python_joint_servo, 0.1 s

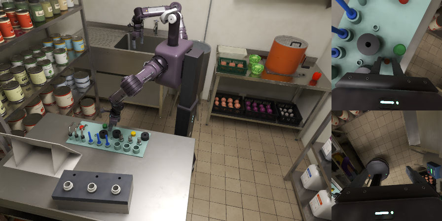R joints -35 144 46 99 -79 40 139, 484 -241 354, 0 0 -100, 0 -100 0, 110. L joints 36 106 -83 128 -30 -30 138, 287 450 33, 27 20 -94, 60 -80 0, 30. Torso joints 750. Base. Camera -505 1290 1109, 32 -71 -63, -89 -45 6
right.servo_j([-0.605, 2.506, 0.810, 1.727, -1.383, 0.704, 2.434])
right.gripper.move(0.110)
left.servo_j([0.631, 1.850, -1.457, 2.233, -0.532, -0.531, 2.411])
left.gripper.move(0.030)
torso.move(0.750)
base.move(0.000, 0.000, 0.000)

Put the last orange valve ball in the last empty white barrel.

right.servo_j([-0.605, 2.506, 0.810, 1.728, -1.383, 0.704, 2.434])
left.servo_j([0.622, 1.833, -1.465, 2.219, -0.513, -0.538, 2.403])
